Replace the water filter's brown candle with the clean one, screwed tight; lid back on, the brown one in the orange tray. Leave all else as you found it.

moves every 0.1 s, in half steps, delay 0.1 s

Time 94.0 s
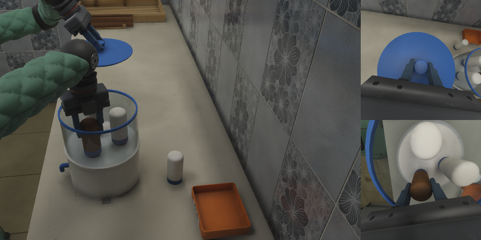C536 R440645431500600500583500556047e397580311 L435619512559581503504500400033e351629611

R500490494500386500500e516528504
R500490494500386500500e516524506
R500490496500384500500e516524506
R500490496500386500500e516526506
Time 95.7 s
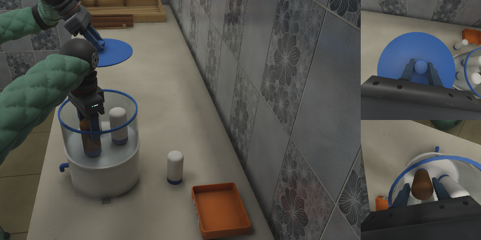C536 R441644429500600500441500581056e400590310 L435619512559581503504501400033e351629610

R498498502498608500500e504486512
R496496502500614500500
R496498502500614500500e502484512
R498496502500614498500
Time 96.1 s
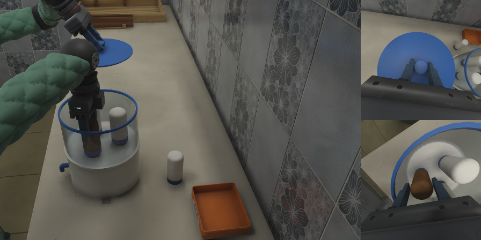C536 R441644430499600500515500599057e399586310 L435619512559581503504500400033e351629610

R498498502500616498500e500480512
R496498500500616500500
R496498500500614500500e500482510
R498496502500614500500
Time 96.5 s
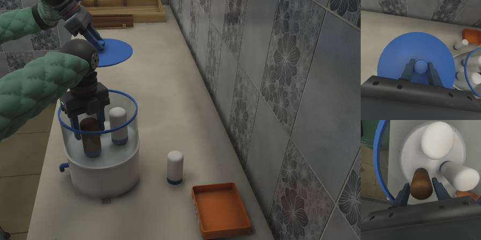C536 R440644430500600500584500554057e397581311 L435619512559581503504501400033e351629610

R498498502500612500500e502480516
R498496502500616500500
R498496500500616498500e498478516
R498496500500614500500
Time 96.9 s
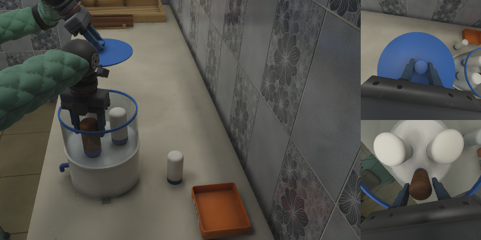C536 R441644430500600500597500474057e395575312 L435619512559581503504501400033e351629610

R496498502500616500500e500474518
R498496502500614500500
R498498500498614500500e497470522
R498498500498616500500
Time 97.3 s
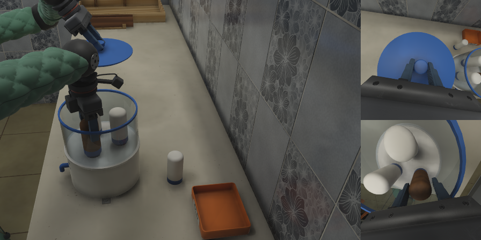C536 R441644430500600500546501411057e393569314 L435619512559581503504501400033e351629611

R496498502500616500500e495468524
R498496502500614498500e495468524
R498498500500614500500
R498496500500608500500e493464530
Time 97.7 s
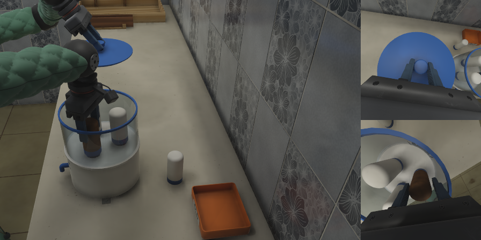C536 R441645430500600500465500406057e390561317 L435619512559581503504501400033e351629610

R498496502500570500500
hold
R498498500
R498496500500500500460
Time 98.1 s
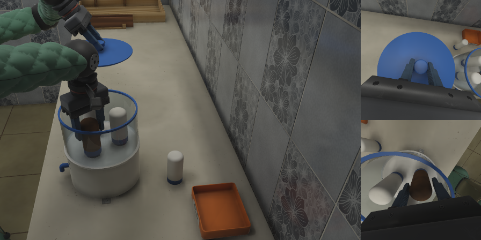C536 R441645430500600500430500429056e387555320 L435619512559581503504500400033e351629610

R496496500500500500460
R496496500500500500460
R496496500500500500490
R496496500500492500490
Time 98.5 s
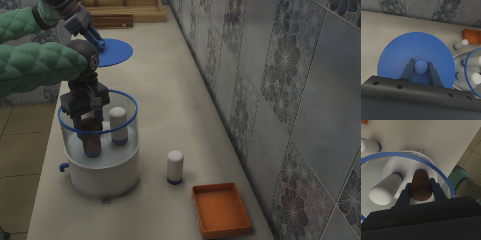C536 R441645430500600500430500429046e387555320 L435619512559581503504500400033e351629610

R496496500500452500490e522526501
R496496500500410500500
R496494500500388498500e528546491
R496494500500384498500
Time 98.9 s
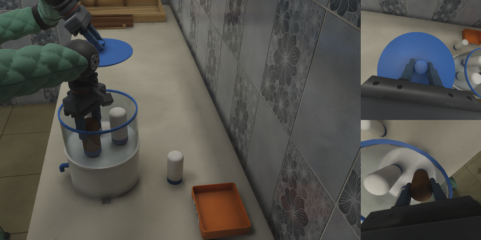C536 R441645430499600500465500406046e389559318 L435619512559581503504500400033e351629611

R496494500500384500500e526546493
R496492500500384500500
R496492498500384500500e524542495
R496492498500384500500e524542495
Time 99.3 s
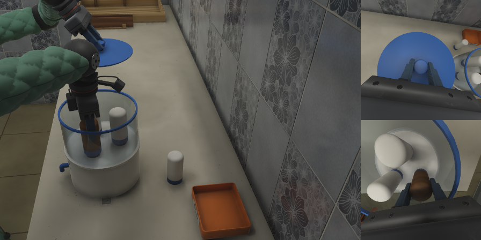C536 R441645430500600500546500411046e392567315 L435619512559581503504500400033e351629610

R496490498500384500500e522540497
R496490498500386500500e520534498
R496490498502384500500e518534498
R496490498502384500500e518532500
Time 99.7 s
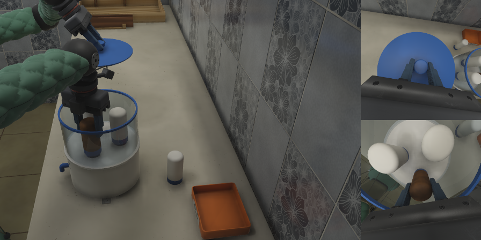C536 R441645430500600500597500475046e395574313 L435619512559581503504500400033e351629611

R498490498500386500500e518532500
R498490498500386500500e518532500
R498490498500382500500e518532500
R498490498500382502500e518532502
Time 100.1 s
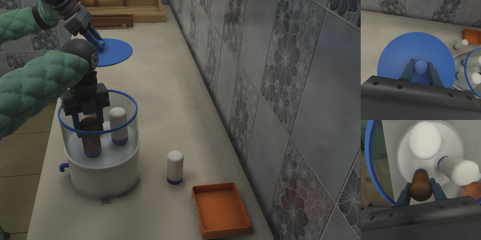C536 R440644430500600500583500555046e397580312 L435619512559581503504500400033e351629610

R498490498500384502500e516528504
R498490498500384502500e516526506
R498490498500384502500e514524502
R498490498500386502500e516524506
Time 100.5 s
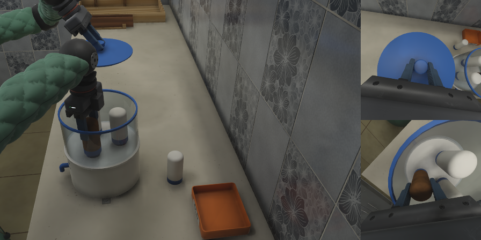C536 R440644430500600500514500599046e399586311 L435619512559581503504500400033e351629610

R500490498500384502500e516526506
R500490498500390502500e516524508
R500490500500432500500e512516508
R498490500500472500500
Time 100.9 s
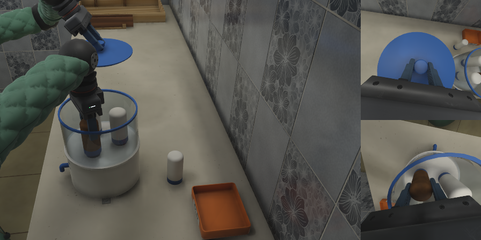C536 R440644430500600500441500580046e401590310 L435619512559581503504501400033e351629610

hold
hold
R498490500498500500510
hold
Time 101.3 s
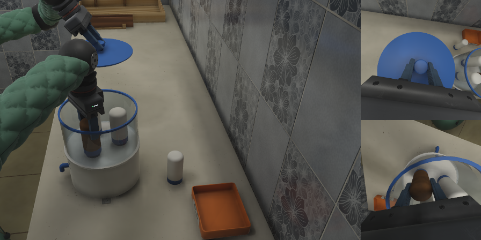C536 R440644430500600500436500577046e401591310 L435619512559581503504501400033e351629610

hold
hold
R498498500500508500500
R498498500500548500500
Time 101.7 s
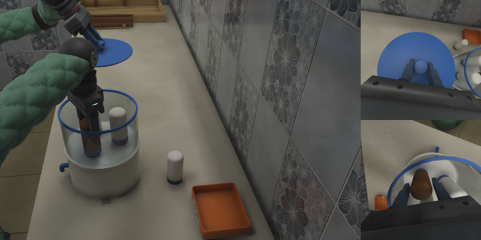C536 R440643430500600500437500577056e401590310 L435619512559581503504501400033e351629610

R498498500500590500500e504488512
R498496502500610500500
R498496502500614500500e502486510
R498496502500616500500
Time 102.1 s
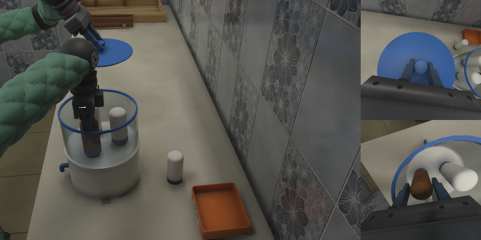C536 R441644430500600500495500600056e400587310 L435619512559581503504501400033e351629611

R498500500500614500500e502484512
R498496500500616500500
R496498500500614500500e500480512
R496496502500614500500e500482512
